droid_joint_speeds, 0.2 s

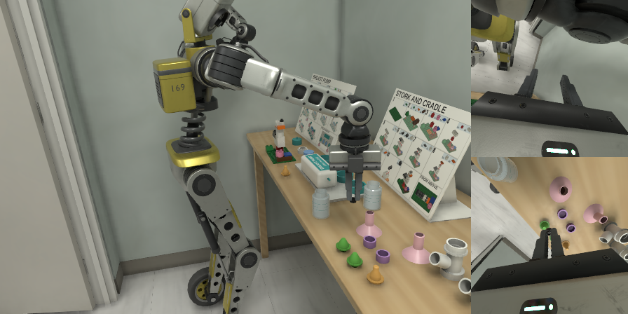R joints 59 109 -85 95 -83 65 -73, 237 -598 141, 1 -1 -100, 85 -52 1, 7. L joints 159 27 -136 138 -24 88 -116, 156 204 352, -49 38 -78, 9 92 39, 46. Torso joints 452. Base. Camera -241 -1232 552, 27 89 -36, 94 -32 -9

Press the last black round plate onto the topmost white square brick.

[0.17, 0.11, 0.06, 1.02, -0.38, 0.15, 0.39, 1.00, -0.02, -0.01, -0.01, 0.02, -0.02, -0.04, 0.01, 0.58, 0.010, 0.000, 0.000, 0.00]
